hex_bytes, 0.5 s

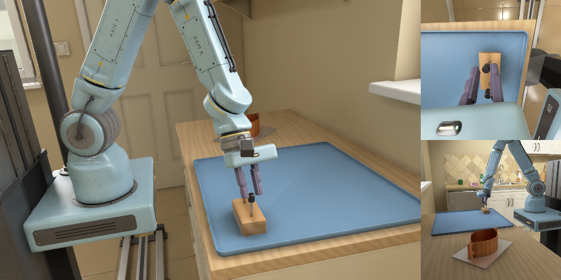R 48 311 560, 12 91 -39, -94 -2 -35, 20. Base. Camera 406, -3 33 94, 100 9 0

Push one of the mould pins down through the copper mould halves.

7EA7EF8387F97FA7F9FFF800800800
